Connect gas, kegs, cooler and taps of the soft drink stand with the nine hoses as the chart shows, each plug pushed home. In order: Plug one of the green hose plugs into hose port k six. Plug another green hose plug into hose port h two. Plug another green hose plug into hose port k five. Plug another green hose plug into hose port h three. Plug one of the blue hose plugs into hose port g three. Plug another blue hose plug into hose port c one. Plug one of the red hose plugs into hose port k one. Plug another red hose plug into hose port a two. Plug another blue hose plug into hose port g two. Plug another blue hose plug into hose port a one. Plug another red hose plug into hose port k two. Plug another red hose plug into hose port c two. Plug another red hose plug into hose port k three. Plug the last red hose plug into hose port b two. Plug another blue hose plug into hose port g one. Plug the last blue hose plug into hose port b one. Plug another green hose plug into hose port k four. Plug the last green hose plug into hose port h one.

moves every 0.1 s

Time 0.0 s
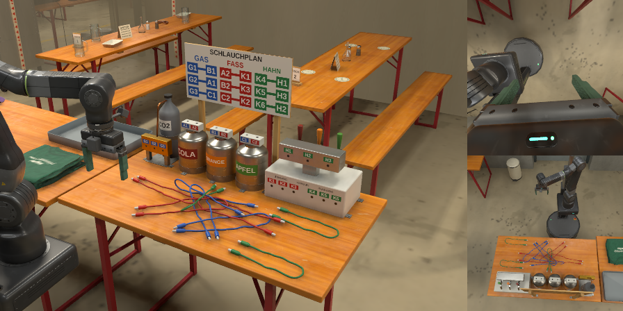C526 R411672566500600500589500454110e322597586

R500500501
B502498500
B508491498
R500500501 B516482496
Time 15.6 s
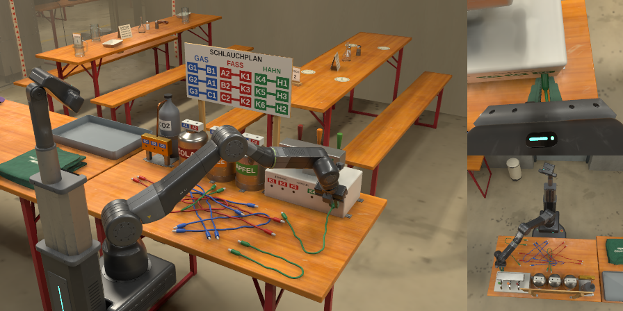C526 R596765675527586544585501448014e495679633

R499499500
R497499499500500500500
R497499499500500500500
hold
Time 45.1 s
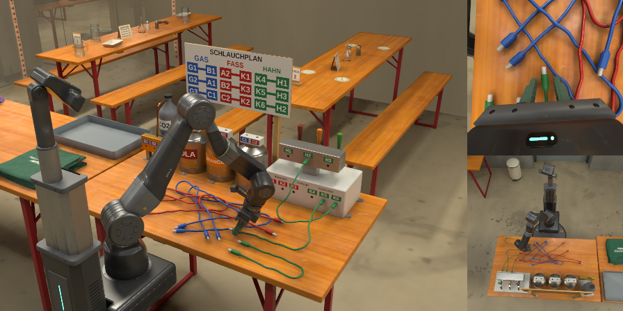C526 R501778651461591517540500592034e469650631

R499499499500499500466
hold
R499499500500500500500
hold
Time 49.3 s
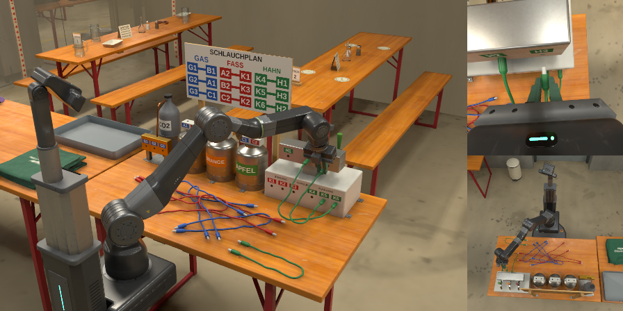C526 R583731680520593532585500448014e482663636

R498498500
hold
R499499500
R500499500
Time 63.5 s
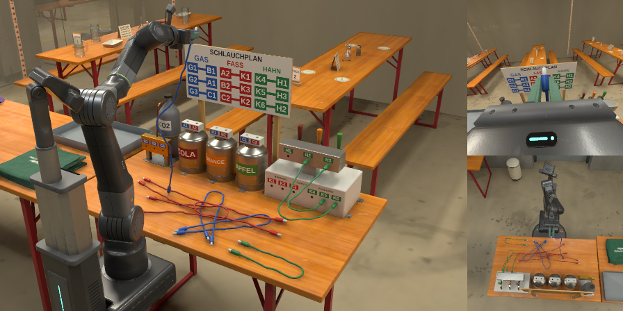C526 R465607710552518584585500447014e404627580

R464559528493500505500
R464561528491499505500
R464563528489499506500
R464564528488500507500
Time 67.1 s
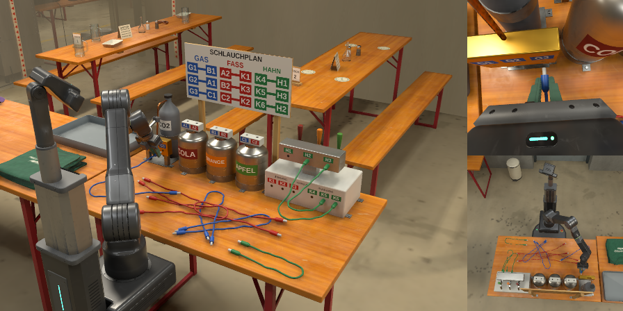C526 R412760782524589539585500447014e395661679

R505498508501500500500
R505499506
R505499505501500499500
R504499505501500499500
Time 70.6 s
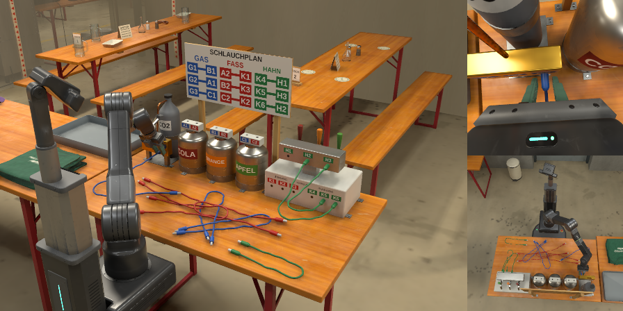C526 R415760786524589539585499447029e397664683

R495478487500501501500
R494469474500504501500
R497470463499509502500
R505478455498516503500
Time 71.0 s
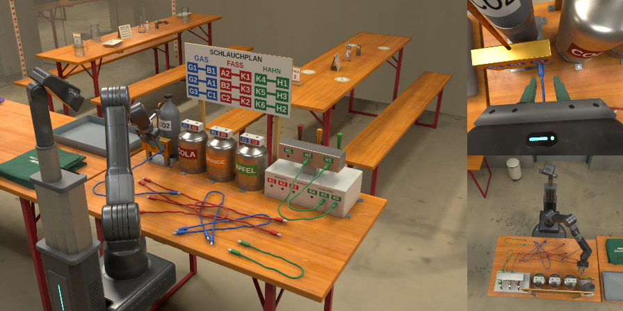C526 R413751779525589537583500444034e396655674

R514488450497522504500
R519495450497526503500
R522499451498528502500
R523503454498528501500
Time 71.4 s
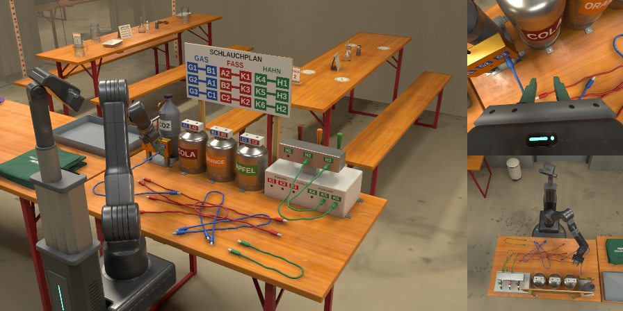C526 R420747756532592524556502417034e398646663

R525505455498528501500
R526508456499528500500
R527510456499527498500
R526514458499525497500
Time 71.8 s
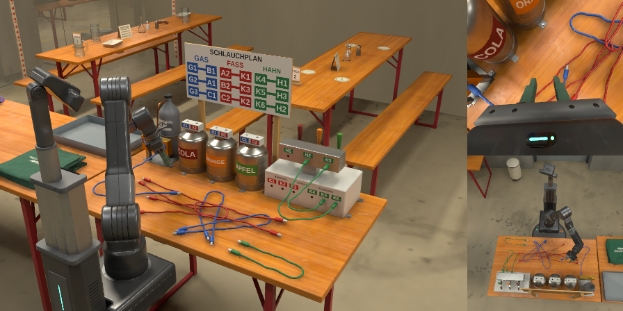C526 R430750738539592508518500402034e401643659

R524517462500522497500
R518519472500516498500
R512519482500510499500
R506512491
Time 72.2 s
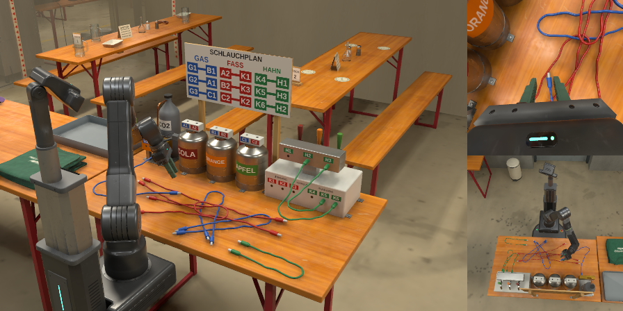C526 R438757726542591498495500400034e404643660

R502504496500501499500
hold
hold
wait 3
R500500500
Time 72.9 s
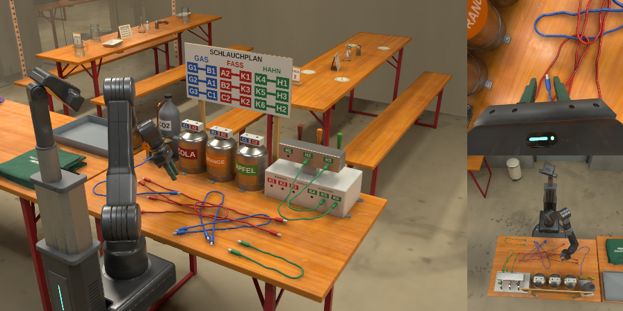C526 R439759725543590497493500400034e404644660

hold
hold
hold
R497507496500499500496
R494515494
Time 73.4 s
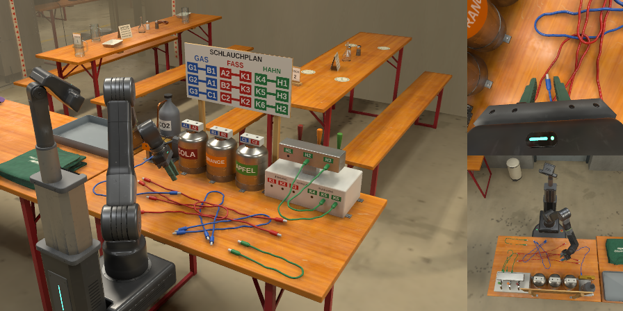C526 R438761725543590497493500400034e404644661

R493521494500497500500
R494524495500496501500
R496525496500497501500
R498524497500498500500
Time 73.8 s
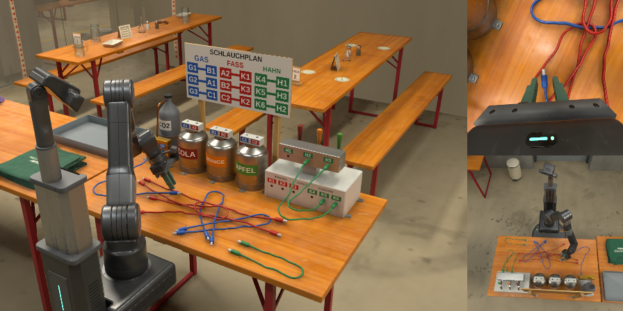C526 R435771723542591498497500400030e402648666

R499519498
R500513499
R500508499
R500505499
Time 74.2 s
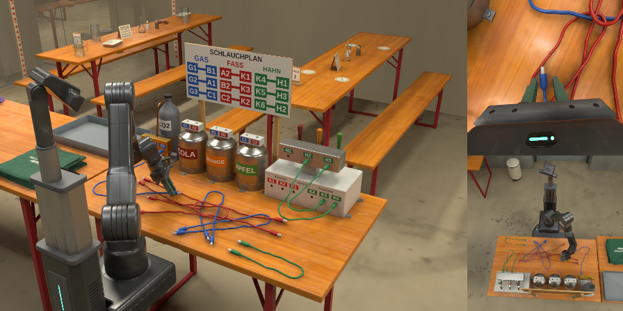C526 R435778723543590499498500400030e402651670

hold
hold
hold
R501499498501500500470
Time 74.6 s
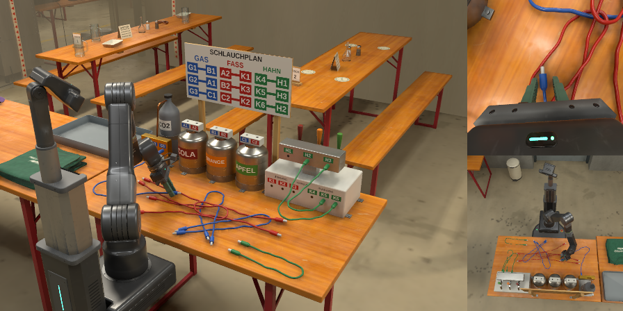C526 R435778723543590499498500400030e402651670

hold
R500499499
hold
hold
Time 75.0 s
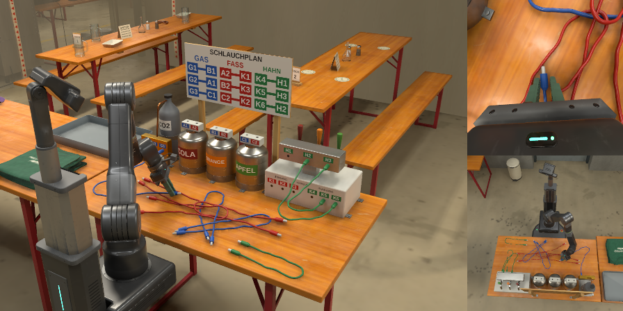C526 R435778723543590500498500400020e402651670

hold
hold
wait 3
R501489499
R501478499500501501500
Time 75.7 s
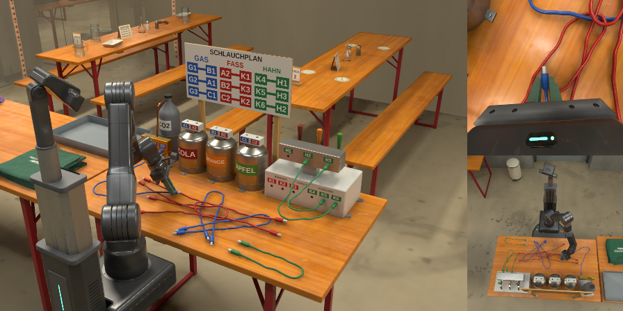C526 R435775723542591500498500400014e402650669

R503465498501505503500
R507457497503510506500
R513451496506516510500
R519450495507520513500
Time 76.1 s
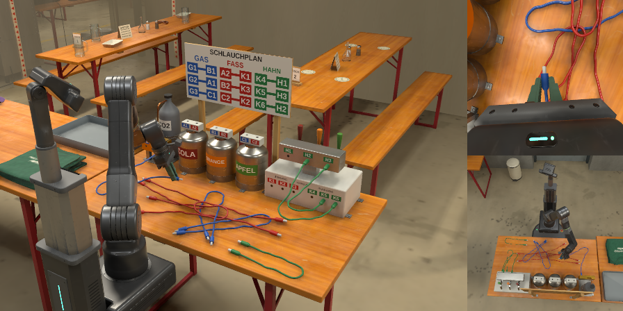C526 R439757722532595499480506402014e406642657

R524453496509522515500
R527457497510523516500
R529461498512523516500
R531463500513522516500
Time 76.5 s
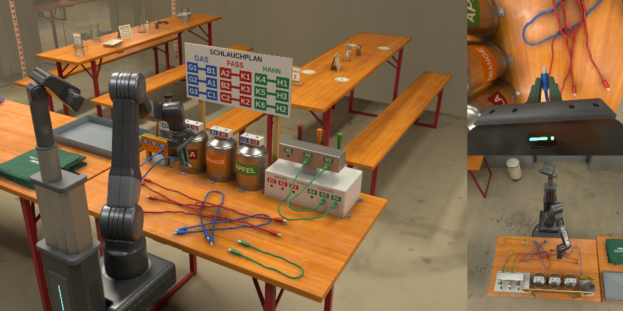C526 R451739721510599508447512416014e414635644

R533465501514522515500
R534467502515522515500
R535469504517521515500
R537470506518521515500
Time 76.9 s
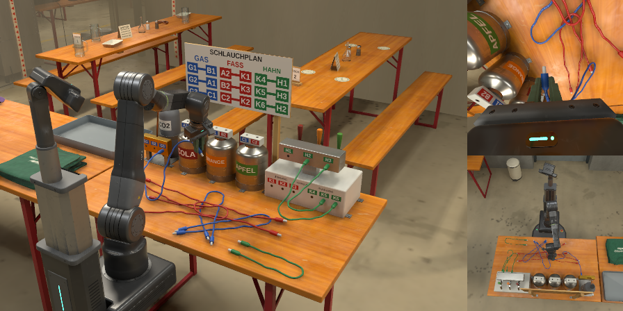C526 R466726723494595531421514440014e421632635

R538471507519520514500
R540472509520519513500
R542472512521519512500
R544473514522518511500
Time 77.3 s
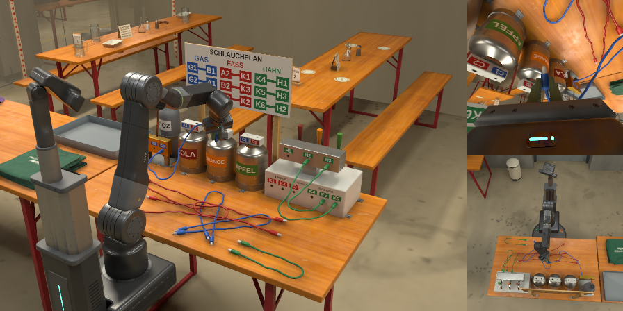C526 R481715727489582556407511466014e428632630

R545475517522517510500
R546476520522516509500
R546479527521515508500
R545484533520514507500
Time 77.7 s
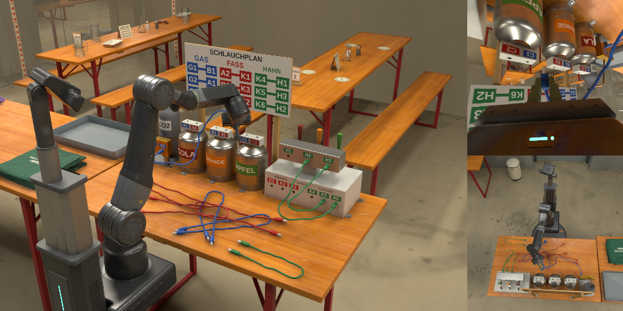C526 R501705735496559580400505492014e437634632

R536495537517512505500
R526504535514508503500
R513511526508504501500
R505514515503502500500
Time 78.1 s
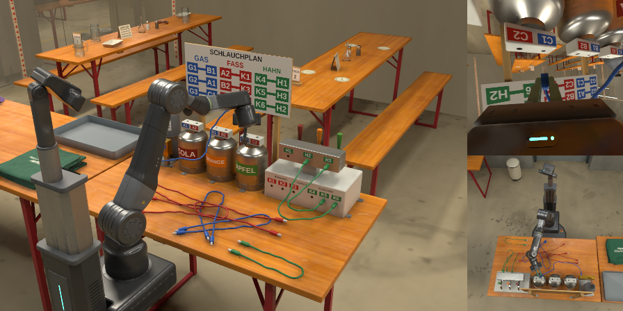C526 R514706749504543590400500505014e446641640

R499509506
R498503501
hold
hold
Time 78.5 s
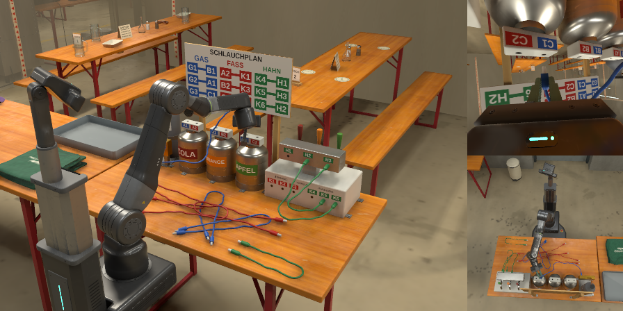C526 R514709751505542590400500506014e447642642

hold
hold
hold
R498499500
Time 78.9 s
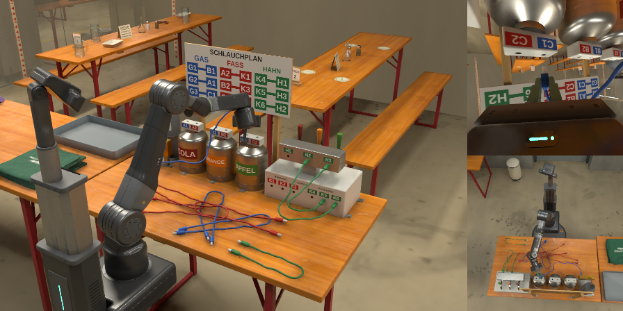C526 R514709751505542590400500506014e447642642

hold
hold
hold
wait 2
R499504499
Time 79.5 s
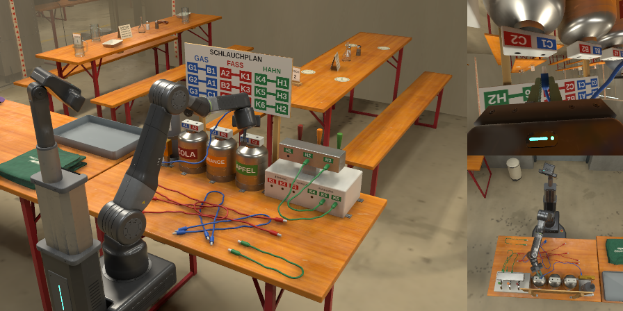C526 R513709751505542590400500506014e447642642

R498509498
R499511498
R499510499
R499508500499500500500
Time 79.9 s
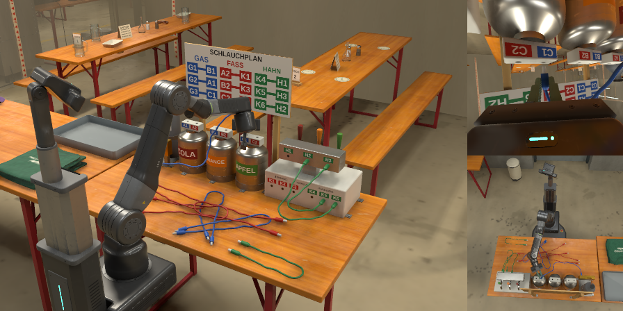C526 R513713751505543590400500506014e448643643

R499507500
R499506499499500500500
R499506499
R499506499
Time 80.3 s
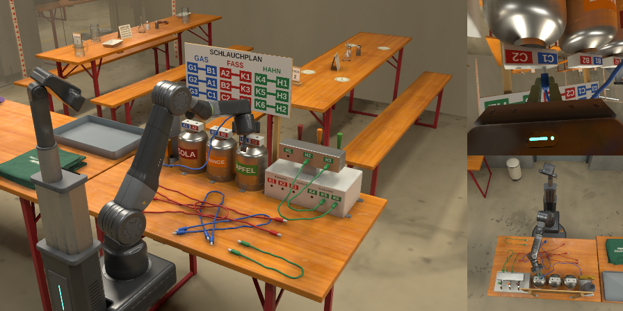C526 R513716751505543590400501506014e449643644

R499506499
hold
hold
hold
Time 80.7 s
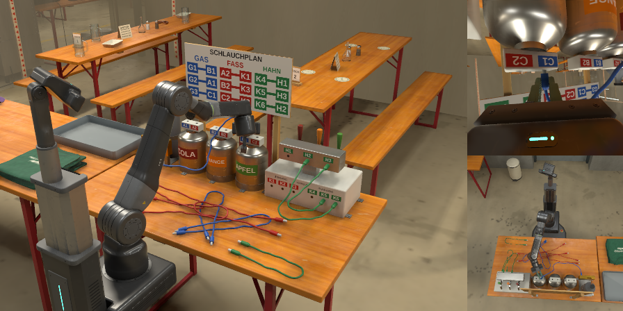C526 R513717751505543590400500506014e449644644

hold
R499504499498500501500
R499507499
R499510499
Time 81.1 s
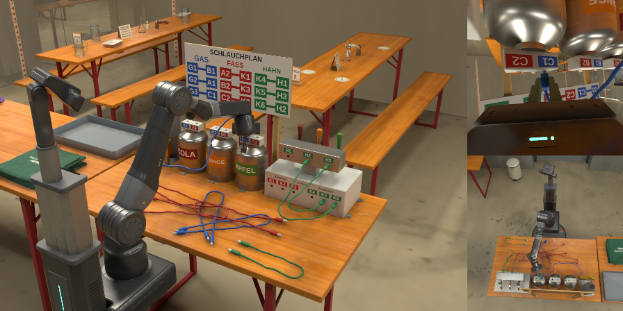C526 R513717751505544590400500506014e449644644

R499512499
R499514499
R499516499
hold
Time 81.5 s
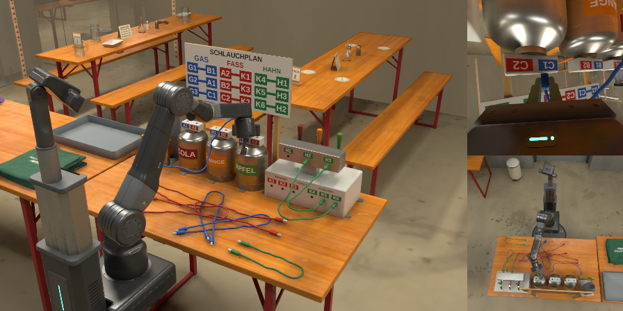C526 R513719751505542590400500506014e450644645

hold
hold
R499507499497499501500
R499503499498499501500
R499500498499500500500
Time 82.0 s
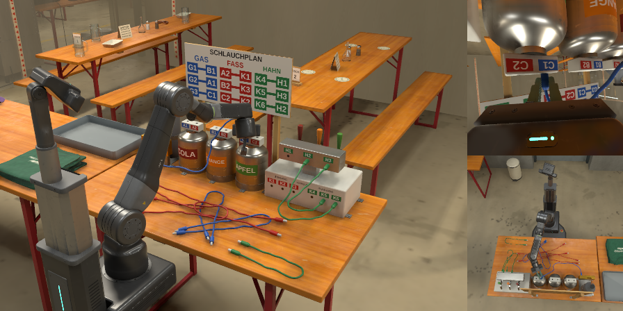C526 R513719751505542591400500505014e450644644

R499497498
R499497498500500500500
hold
hold
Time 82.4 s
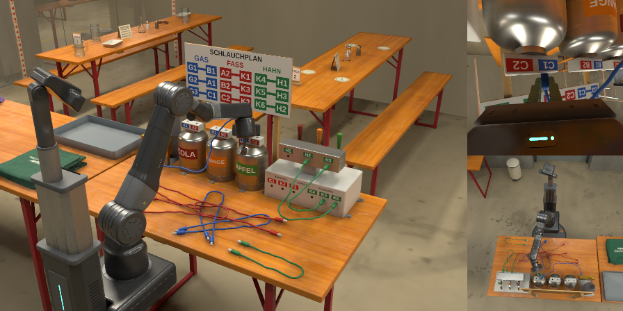C526 R513719751505542590400500505014e450644644

R499497498500500500515
hold
hold
hold
hold
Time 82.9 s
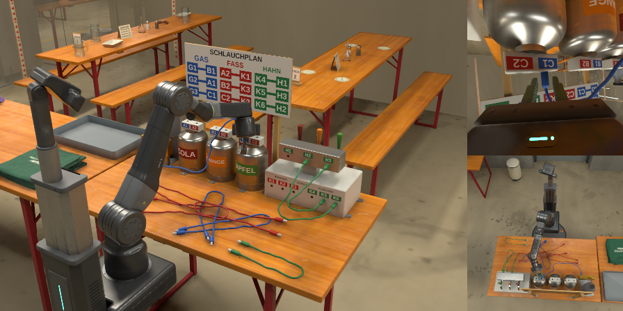C526 R513718751505542590400500505029e450644644

R499500500
hold
hold
hold
R499494488500500500504
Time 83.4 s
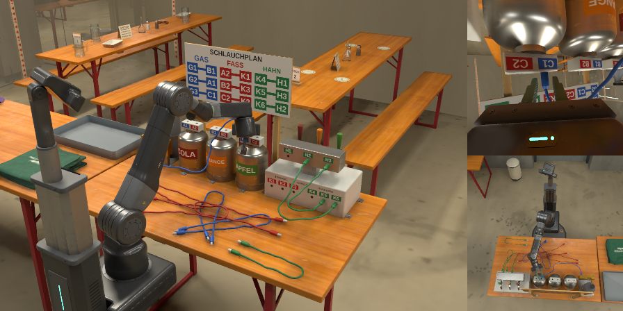C526 R513718751505543590400500505029e450644644

R497488474
R494480459500500499500
R488478452499498497500
R478481453497491490500
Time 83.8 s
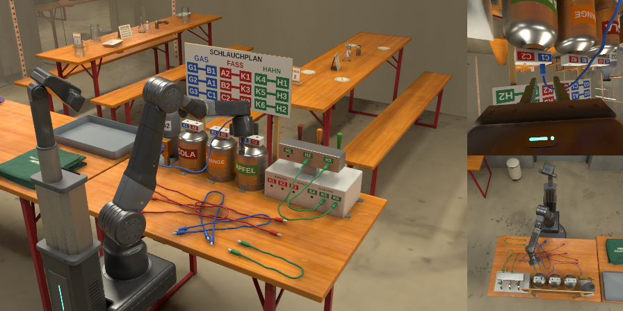C526 R511711736505543590400502505033e444637633

R469486459495485482500
R465490465495481477500
R465492469495479475500
R466494473495478475500
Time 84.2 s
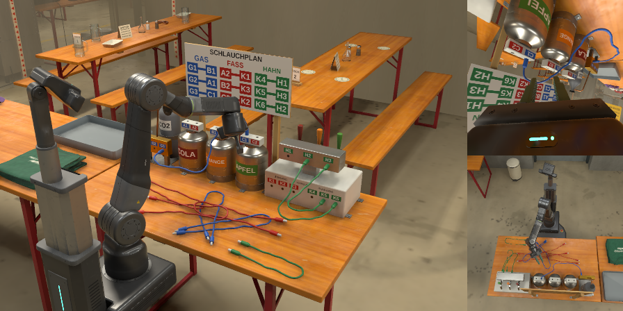C526 R497706720497549587407531479033e432630622

R465496477495477475500
R465499480496476475500
R465502483497476475500
R465504486498476476500
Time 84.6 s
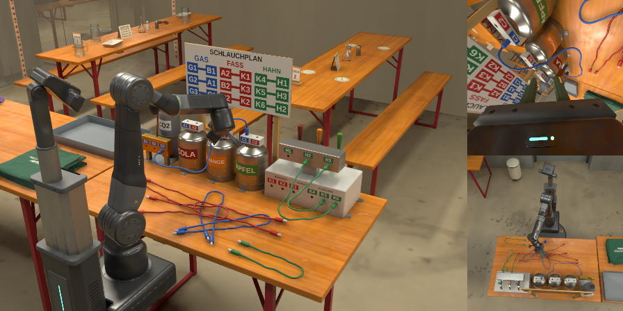C526 R481706711487558581442561447033e423627615

R466505489498475477500
R467507491499474478500
R467508492500474478500
R468509494500474478500
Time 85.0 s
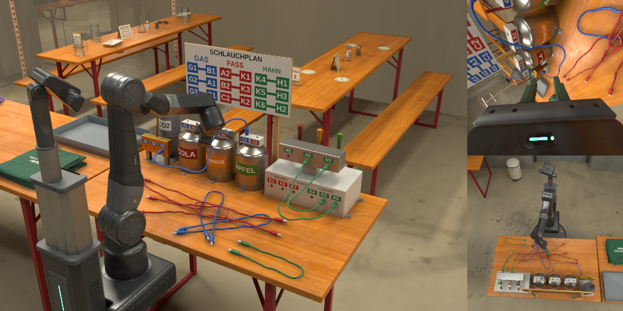C526 R469709708479564574482572433033e418626611

R468510495500474478500
R469511497501473479500
R469511498502473480500
R470512499502472481500
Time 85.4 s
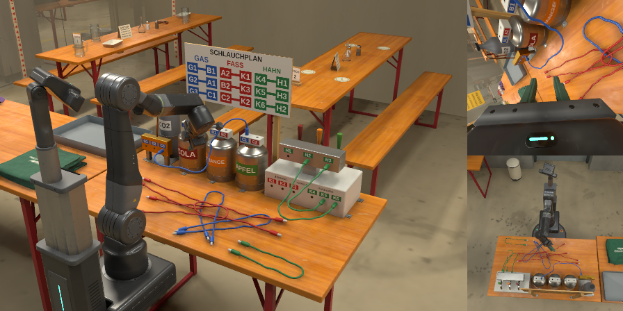C526 R454714706472571564537570439033e414626609

R470513498503472481500
R471514499503471482500
R472514500503471482500
R473516501504471483500
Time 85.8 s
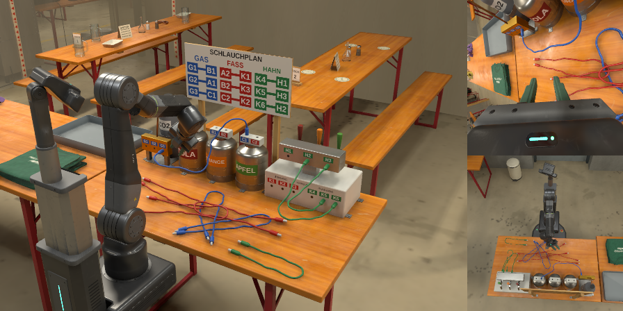C526 R443720706467577555572558462033e413626610

R473517501504471484500
R474519501504470484500
R474521502505470485500
R475523503505470486500
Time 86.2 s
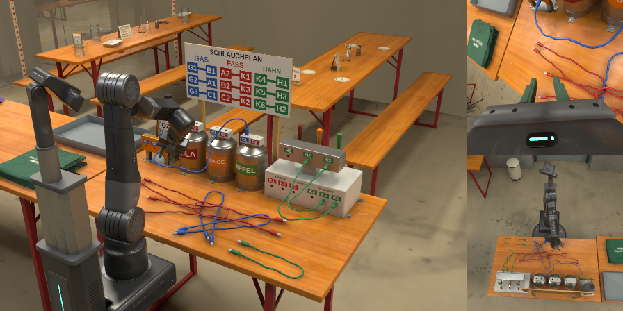C526 R432728707464582545592539503033e413626615

R476523504505470486500
R478525505505470487500
R479528506505470488500
R481531507505469489500
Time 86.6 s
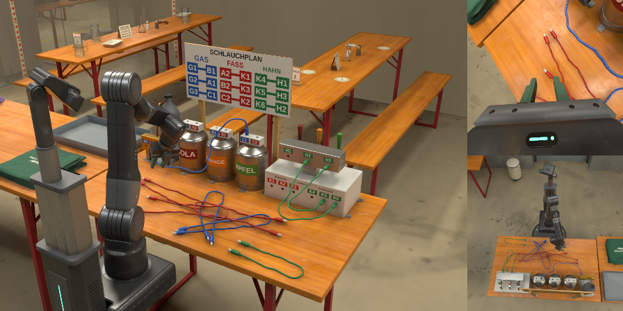C526 R421741710462587533584518551033e414628624

R481532509505470489500
R482533509505471490500
R482532509505473492500
R484528508504479494500
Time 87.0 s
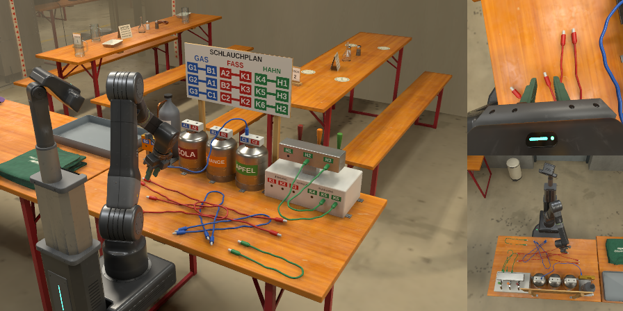C526 R413755714462590523557503582033e414633639

R487522506503486496500
R493512502502493498500
R498504500
hold
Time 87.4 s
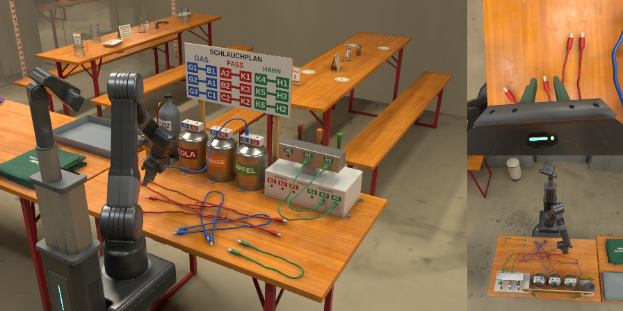C526 R410759716463590521550500587033e413635645

hold
hold
hold
R501499499
R502499499
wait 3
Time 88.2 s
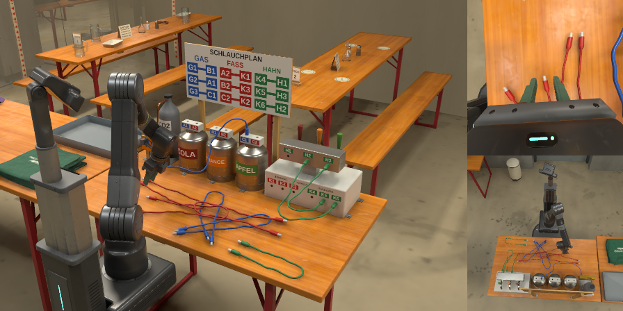C526 R411759716463590521550500587033e413635645

R503507497500498500500
R506515495500496500500
R508522495500493500500
R508525495500491500500
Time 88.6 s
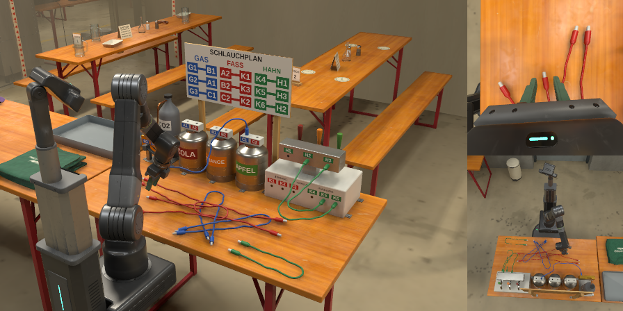C526 R413767714461590518543500590033e415638650

R505526496500492500500
R503524497
R501519498500498499500
R500514499
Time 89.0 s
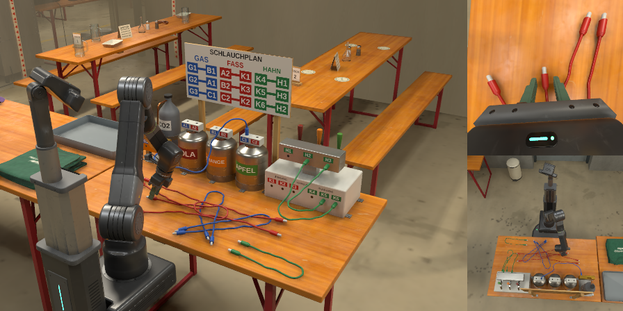C526 R415776714461591516537500593033e417643658

R500508499500500500500
R500505499
hold
hold
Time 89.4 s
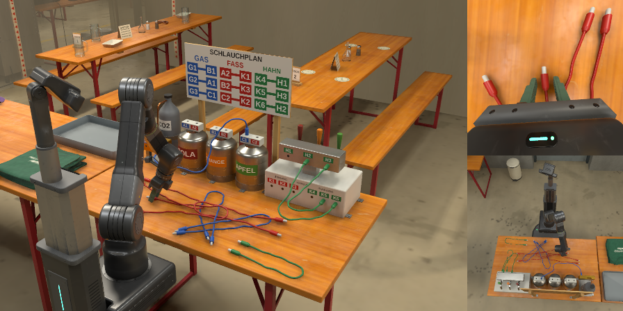C526 R415778714461591516538500593033e418644661

hold
R500499499500500500466
hold
hold
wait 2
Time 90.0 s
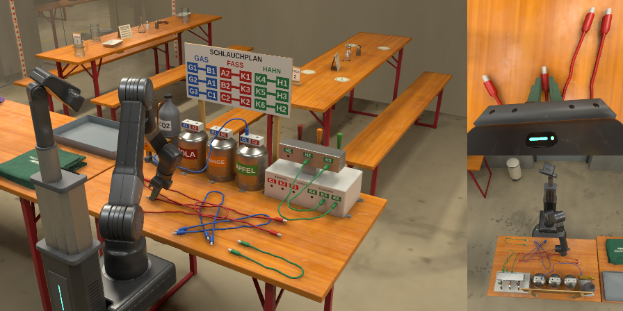C526 R415778714461591516538500593014e418644661

hold
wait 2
R500487499
R499473499
R497456499500502500500
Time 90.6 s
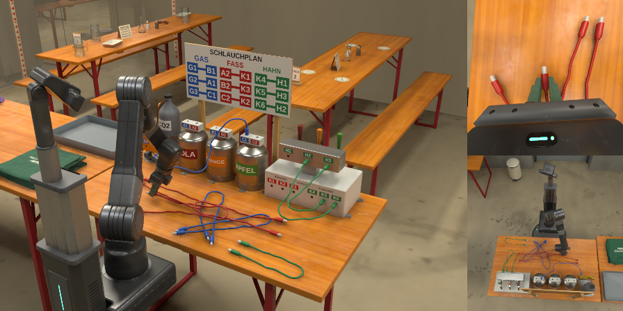C526 R414771714461591516538500592014e417641657

R495445500500504500500
R492435503501507501500
R489430506501509502500
R486427508502511504500
